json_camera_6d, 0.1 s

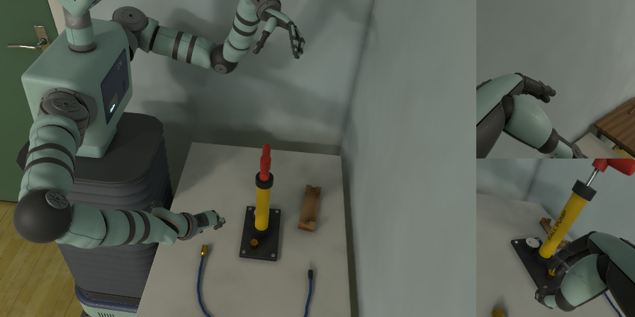R -81 182 1124, 2 44 90, 91 -38 17, 27, tips 12 19 104, 18 59 105, 3 59 105. L 89 -252 991, -24 96 -16, -90 -16 42, 81, tips 13 10 103, 18 -89 104, 3 -90 105. Base. Camera 1799, 0 -73 -69
{"right": {"position": [-0.081, 0.182, 1.124], "rotation": [-0.417, -0.813, 0.406, 0.909, -0.381, 0.170], "gripper": 0.027, "thumb": [0.012, 0.019, 0.104], "index": [0.018, 0.059, 0.105], "middle": [0.003, 0.059, 0.105]}, "left": {"position": [0.089, -0.252, 0.991], "rotation": [-0.373, -0.241, -0.896, -0.896, -0.156, 0.415], "gripper": 0.081, "thumb": [0.013, 0.010, 0.103], "index": [0.018, -0.089, 0.104], "middle": [0.003, -0.090, 0.105]}, "base": [0.000, 0.000, 0.000]}

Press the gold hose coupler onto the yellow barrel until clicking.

{"right": {"position": [-0.095, 0.220, 1.159], "rotation": [-0.172, -0.899, 0.402, 0.982, -0.190, -0.004], "gripper": 0.028, "thumb": [0.012, 0.019, 0.104], "index": [0.018, 0.059, 0.105], "middle": [0.003, 0.059, 0.105]}, "left": {"position": [0.089, -0.252, 0.991], "rotation": [-0.373, -0.242, -0.896, -0.896, -0.157, 0.415], "gripper": 0.081, "thumb": [0.013, 0.010, 0.103], "index": [0.018, -0.089, 0.104], "middle": [0.003, -0.090, 0.105]}, "base": [0.000, 0.000, -0.001]}
